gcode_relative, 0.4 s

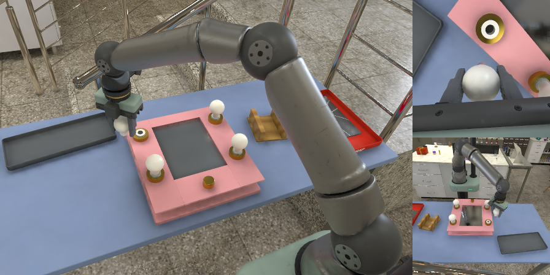R 580 317 998, 0 -1 -100, -68 -74 1, 46. Base. Camera -72 414 1626, 62 -34 -71, -41 -91 8

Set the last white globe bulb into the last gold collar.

G91 G1 X10.5 Y-18.5 Z-1.0 A0.4 B0.1 C43.6 S42.8
